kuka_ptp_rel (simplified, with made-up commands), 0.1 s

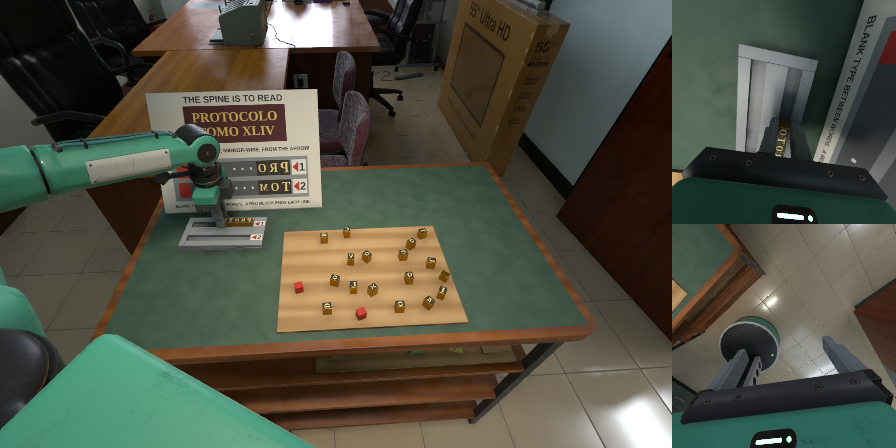R joints 154 79 -131 123 -69 103 -138, 403 -413 325, 0 0 -100, 0 -100 0, 110. L joints 76 76 -91 93 86 -76 -45, 534 538 38, 0 0 -100, 90 44 0, 17. Torso joints 559. Base. Head 25 45. Camera 127 35 603, 64 30 -71, 42 -91 0

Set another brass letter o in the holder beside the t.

L: GRIP(11.4)
